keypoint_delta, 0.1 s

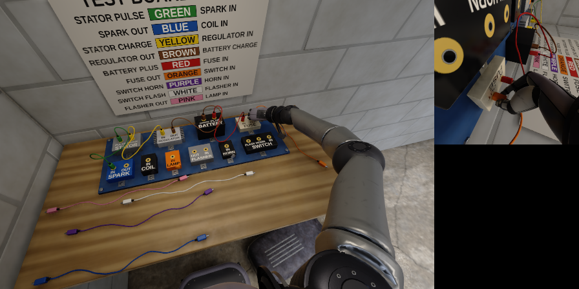R 161 560 608, -3 67 74, -100 -6 2, 2, tips 12 28 105, 13 48 106, 6 38 52, -8 36 47. Base. Head -14 52. Camera 618, 0 78 62, 100 0 0

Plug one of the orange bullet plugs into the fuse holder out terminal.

R501504501495501498504501498t500499500i500501500m500500500r500500500 B500500500
